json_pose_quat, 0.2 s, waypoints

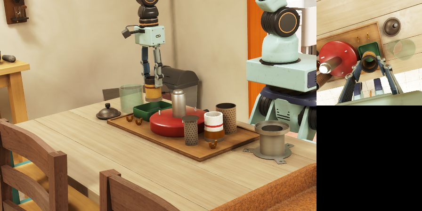R 506 -155 139, 1 1 -100, -2 -100 -1, 53. Base. Camera 1494 1187 547, -57 -77 -29, -79 61 -7
{"arm": {"position": [0.506, -0.155, 0.139], "rotation": [0.003, -1.000, 0.009, -0.005], "gripper": 0.053}, "base": [0.000, 0.000, 0.000]}

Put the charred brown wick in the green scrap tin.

{"arm": {"position": [0.505, -0.159, 0.129], "rotation": [0.000, -1.000, 0.009, -0.006], "gripper": 0.047}}
